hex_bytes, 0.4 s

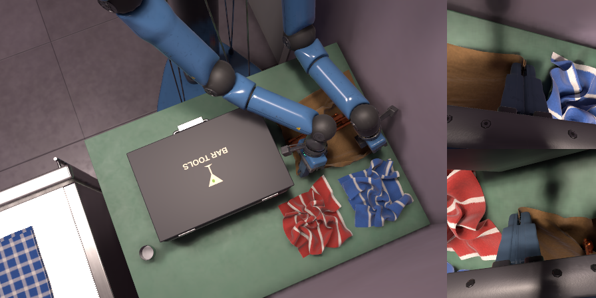R 257 1313 228, -8 92 -39, -37 34 86, 2. L 494 1314 312, 44 88 -16, 36 -34 -87, 4. Base. Camera 1339, 0 97 22, 100 0 0

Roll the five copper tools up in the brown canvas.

7F680A8387F580F818D0B7E87F883F8077F87FEEB9800800800
